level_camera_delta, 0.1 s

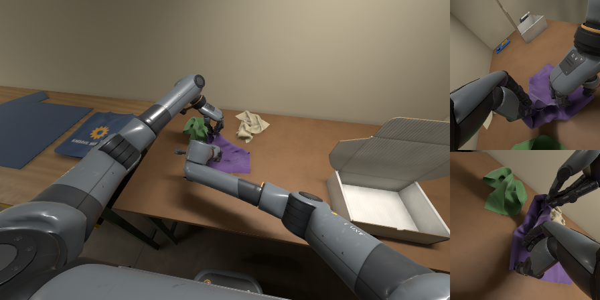R -68 602 451, -1 100 -2, 35 2 94, 34, tips 17 21 124, 26 72 125, 6 72 125, -15 73 121. L -49 505 556, -1 100 0, -99 -1 11, 0, tips 15 -36 124, 24 -50 125, 6 -51 125, -13 -48 121. Base. Head 9 49. Camera 624, 0 75 66, 100 0 0

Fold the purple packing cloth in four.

R500504500t500501500i500500500m500500500r500500500 L500500500t504479493i499512495m500504498r500500500 B500500500
